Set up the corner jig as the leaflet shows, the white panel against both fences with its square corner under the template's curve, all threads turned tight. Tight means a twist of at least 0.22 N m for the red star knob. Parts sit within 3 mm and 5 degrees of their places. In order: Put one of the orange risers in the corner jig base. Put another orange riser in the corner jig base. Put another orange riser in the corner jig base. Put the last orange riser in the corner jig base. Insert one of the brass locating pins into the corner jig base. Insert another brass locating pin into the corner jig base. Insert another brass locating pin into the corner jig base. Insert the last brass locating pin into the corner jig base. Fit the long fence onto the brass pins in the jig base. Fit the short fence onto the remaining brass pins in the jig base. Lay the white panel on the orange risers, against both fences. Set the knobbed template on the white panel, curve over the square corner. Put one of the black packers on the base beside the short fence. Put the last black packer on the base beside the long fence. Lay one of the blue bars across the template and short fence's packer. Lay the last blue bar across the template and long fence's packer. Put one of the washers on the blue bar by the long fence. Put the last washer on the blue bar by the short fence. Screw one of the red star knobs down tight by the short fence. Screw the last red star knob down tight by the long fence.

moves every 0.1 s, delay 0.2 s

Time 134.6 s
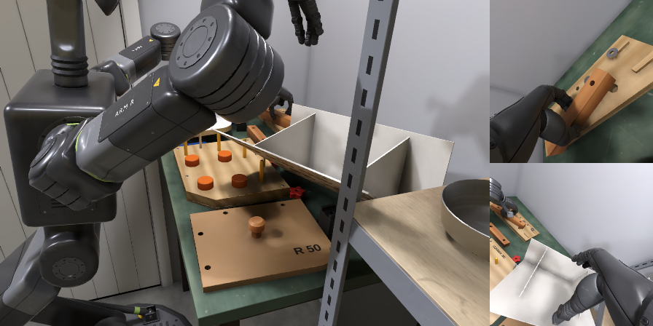C528 R514529419501600500583499555096t515488623i521606624m504606625r487607622l472604602e492522341 L530611543493598519406500466031t516471624i523423625m507428626r490457556l478458551e435547544

R477526466500483500500 L499486499i501492500m499492499r500501505l500501504
R480525471499486500500 L499473498i501498500l500501503
R487523482499491501500 L496464493500499500500t500502501i500502500r500500502l500500502
R494520492500496501500 L492460486499497500500i500504500r500500502e494482496
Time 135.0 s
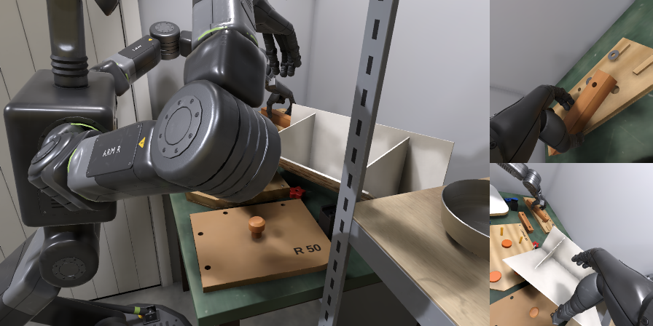C528 R503541404501600500566499575096t515488623i521606624m504606625r487607622l472604602e490536323 L530607543493598519406500466057t515487624i524413625m506418625r490459561l478460555e435546544

R497512498 L486462475498496499500i500504500r500500502l501500502e492480496
L482466466498495499500r500500502e490480496
L479469463497494499500r500500502l501500502e493482495
L479469462497494499500e494482494
